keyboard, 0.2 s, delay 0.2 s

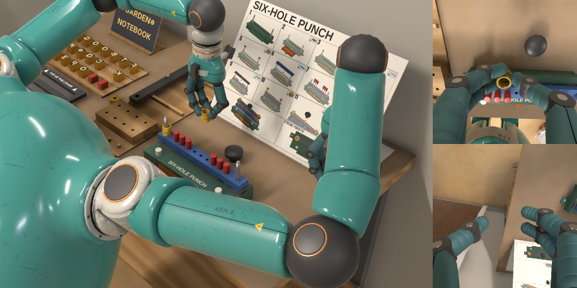R 215 696 759, 0 100 0, -86 0 50, 40, tips 0 -29 146, 12 28 146, -12 28 146. L -16 786 1071, 0 100 0, 72 0 -70, 8, tips 0 15 145, 12 -5 146, -12 -14 147. Base. Camera 909, 0 64 77, 100 -1 0

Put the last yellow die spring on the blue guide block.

L> d18 r8 s44 e20 x8 thumb 0 -2 0 middle 0 1 -1
